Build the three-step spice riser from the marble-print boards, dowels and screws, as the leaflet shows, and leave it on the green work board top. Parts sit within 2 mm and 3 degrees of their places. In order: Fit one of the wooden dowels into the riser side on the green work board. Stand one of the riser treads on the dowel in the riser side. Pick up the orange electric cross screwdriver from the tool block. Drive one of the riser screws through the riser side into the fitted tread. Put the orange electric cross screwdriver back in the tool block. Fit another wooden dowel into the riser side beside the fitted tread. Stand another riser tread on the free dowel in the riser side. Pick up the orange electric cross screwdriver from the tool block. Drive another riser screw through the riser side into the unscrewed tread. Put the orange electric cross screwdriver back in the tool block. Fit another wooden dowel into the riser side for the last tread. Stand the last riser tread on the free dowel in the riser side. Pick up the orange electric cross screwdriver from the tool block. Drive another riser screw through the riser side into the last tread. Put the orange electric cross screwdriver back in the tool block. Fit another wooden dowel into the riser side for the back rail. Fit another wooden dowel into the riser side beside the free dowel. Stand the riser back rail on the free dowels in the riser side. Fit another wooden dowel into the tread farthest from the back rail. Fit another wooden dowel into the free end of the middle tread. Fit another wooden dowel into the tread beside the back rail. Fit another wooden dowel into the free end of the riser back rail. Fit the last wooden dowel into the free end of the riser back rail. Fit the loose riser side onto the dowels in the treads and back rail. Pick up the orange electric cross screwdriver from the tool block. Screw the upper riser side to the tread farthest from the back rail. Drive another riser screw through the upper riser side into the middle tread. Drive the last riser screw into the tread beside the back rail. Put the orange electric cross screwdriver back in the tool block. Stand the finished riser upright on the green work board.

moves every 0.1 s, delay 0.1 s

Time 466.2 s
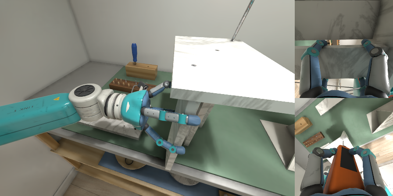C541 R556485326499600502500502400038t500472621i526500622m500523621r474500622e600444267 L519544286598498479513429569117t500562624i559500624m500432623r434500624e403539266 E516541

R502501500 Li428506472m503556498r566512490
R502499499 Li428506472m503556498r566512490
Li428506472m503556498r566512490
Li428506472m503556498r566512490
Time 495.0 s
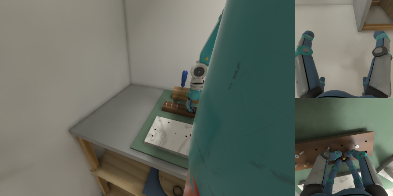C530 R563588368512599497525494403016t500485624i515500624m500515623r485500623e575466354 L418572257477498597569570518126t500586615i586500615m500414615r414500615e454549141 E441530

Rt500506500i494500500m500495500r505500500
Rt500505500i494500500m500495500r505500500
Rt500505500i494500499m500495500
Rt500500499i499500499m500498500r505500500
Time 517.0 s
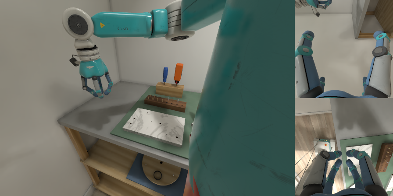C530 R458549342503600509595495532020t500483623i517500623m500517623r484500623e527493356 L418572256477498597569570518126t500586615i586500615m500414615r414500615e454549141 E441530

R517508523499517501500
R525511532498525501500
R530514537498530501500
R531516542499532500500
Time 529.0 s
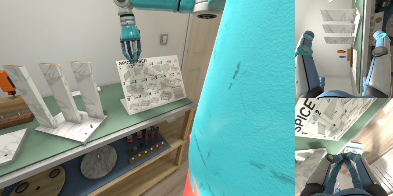C530 R485527376509599496549492413002t500494622i508500623m500509622r493500622e549477360 L418572256477497597569570518126t500586615i586500615m500414615r414500615e454549141 E441530

R499526451500466503500t501515490i474501480m503475482r522502484
R499527452500464503500t501515490i474502480m503476482r522502484
R497529454500462503500t501515490i474502480m503476482r522502484
R494531459500460503500t501515490i474502481m503475482r522502485
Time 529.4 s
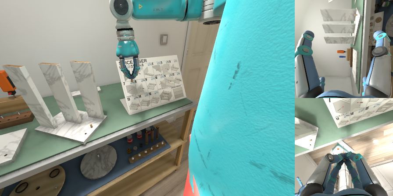C530 R484539355506600500586495450002t500494622i508500623m500509622r493500622e554481360 L418572256477497597569570518126t500586615i586500615m500414615r414500615e454549141 E441530

R487533465500457502500t501515490i474502481m503475482r522502485
R480535470501454502500t501515490i474502481m503475482r522502485
R472534477502455502500t501515490i474502480m503476482r522502484
R466533483502456501500t501515490i474502480m503476482r522502484
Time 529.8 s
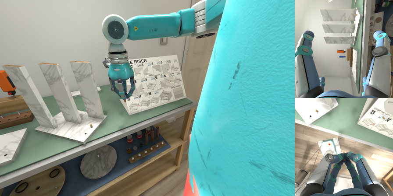C530 R477554340502600503599498514002t500494622i508500623m500509622r493500622e548491358 L418572256477498597569570518126t500586615i586500615m500414615r414500615e454549141 E441530

R461530488503460501500t501515490i474502480m503475482r522502484
R456529491503462501500t501515490i474502480m503475482r522502485
R453527494503464501500t501515490i474502481m503475482r522502485
R451526495503465500500t501515490i474502481m503476482r522502485
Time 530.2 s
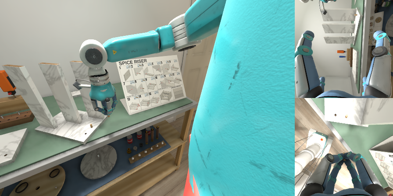C530 R459568336498600507574497567002t500494622i508500623m500509622r493500622e531501354 L418572256477498597569570518126t500586615i586500615m500414615r414500615e454549141 E441530

R452523495504467500500t501515490i474502480m503476482r522502485
R455520495504470500500t501515490i474502480m503475482r522502485
R465516496503477500500t501515490i474502480m503475482r522502485
R478509497502486500500t501515490i474502480m503475482r522502485
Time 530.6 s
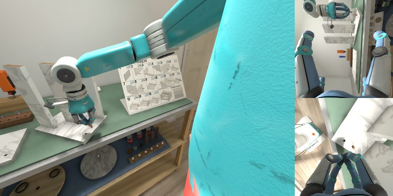C530 R439578334495599510536492593002t500494622i508500623m500509622r493500622e512505346 L418572256477498597569570518126t500586615i586500615m500414615r414500615e454549141 E441530

R489504498501492501500t501515490i474502480m503475482r522502485
R496500499500497501500t501515490i474502480m503475482r522502485
R500499500t501515490i474502480m503475482r522502485
Rt501515490i474502480m503475482r522502485
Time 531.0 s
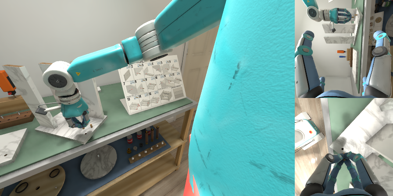C530 R434580333494599510527492596002t500494622i508500623m500509622r493500622e506506342 L418572256477498597569570518126t500586615i586500615m500414615r414500615e454549141 E441530

Rt501515490i474502480m503475482r522502485
Rt501515490i474502480m503475482r522502485
Rt501515490i474502480m503475482r522502485
Rt501515490i474502480m503475482r522502485
R501499500t501515490i473502479m503474481r523502484
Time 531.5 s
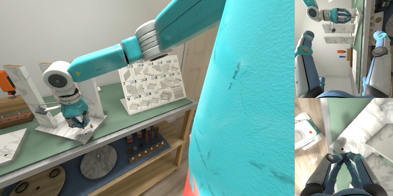C530 R434580333494599510527492596002t500494622i508500623m500509622r493500622e506506342 L418572256477498597569570518126t500586615i586500615m500414615r414500615e454549141 E441530

R501500500t501517488i470502476m503472478r525502481
R501502500499500500500t501518488i470502476m503472478r525502481
R501507500498500499500t501518488i470502476m503472478r525502481
R500511500498500499500t501518488i470502476m503472478r525502481
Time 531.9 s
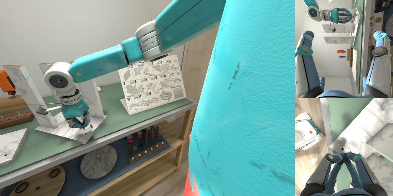C530 R435581333494599509527492596002t500494622i508500623m500509622r493500622e506506342 L418572256477498597569570518126t500586615i586500615m500414615r414500615e454549141 E441530

R500513500498500499500t501517488i470502476m503472478r525502481
R500511500498500499500t501517488i470502476m503472478r525502481
R501509500t501517488i470502475m503472477r525502481
R501507499t501517488i470502475m503472477r525502481
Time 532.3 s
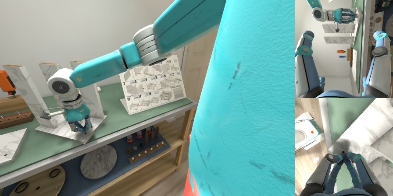C530 R434587334496600506527495596002t500494622i508500623m500509622r493500622e505509339 L418572256477498597569570518126t500586615i586500615m500414615r414500615e454549141 E441530

R501505499t501517488i470502476m503472478r525502481
R501505500t501517487i471502476m503472478r525502481
Rt501518488i471502476m503473479r525502482
R502505501t501518488i470502476m503473479r525502482
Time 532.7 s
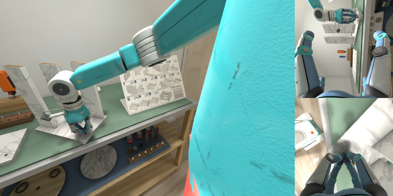C530 R434588333495600507527495596001t500494622i508500623m500508622r493500622e504510339 L418572256477497597569570518126t500586615i586500615m500414615r414500615e454549141 E441530

Rt501518488i470502476m503473479r525502482
Rt501518488i470502476m503473479r525502482
Rt501518488i471502477m503474480r524502483
R502506501t501517489i472502478m503474481r523502484
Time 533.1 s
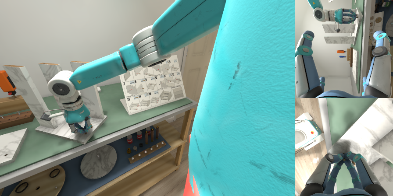C530 R434588333495600507527495596001t500493622i508500623m500508622r493500622e504510339 L418572257477497597569570518126t500586615i586500615m500414615r414500615e454549141 E441530

R502508501t501516489i472502479m503475482r523502484
Rt501516489i473502479m503476482r522502484
Rt501516489i473502479m503476483r522502485
Rt501516489i473502479m503477483r522502485
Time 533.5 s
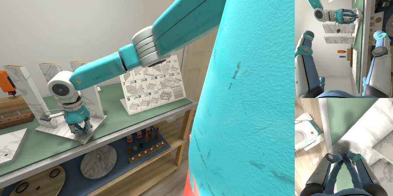C530 R434588333495600507527495596001t500493623i508500623m500508621r493500622e504510339 L418572257477497597569570518126t500586615i586500615m500414615r414500615e454549141 E441530

Rt501516489i473502480m503478485r521502486
Rt501518488i472502478m503477484r523502484
R503508503t501528477i461501459m502466468r535501467
R503510503t501534465i457500441m501460451r541501449
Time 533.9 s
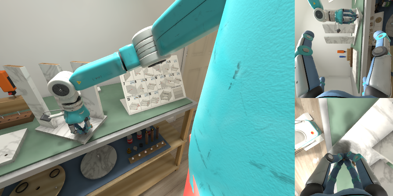C530 R434588333495600506527495596001t500493623i508500623m500507621r493500622e504510339 L418572257477497597569570518126t500586615i586500615m500414615r414500615e454549141 E441530

R502509502t501534465i457500440m501459450r542501448
R502507501t501533466m501458448
R502509501t501532468m501458448r541501449
R502510501t501531468m501458447r541501449
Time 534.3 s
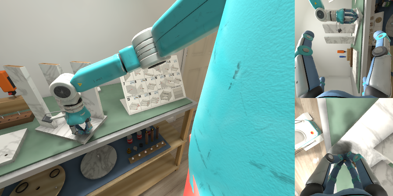C530 R434590333495600506527495596000t500495621i507500622m500509621r494500621e504511338 L418572257477497597569570518126t500586615i586500615m500414615r414500615e454549141 E441530

R502510502t501531468m501458447r541501449
Rt500532467i458500444r541500446
hold
Rt500530469i459500445
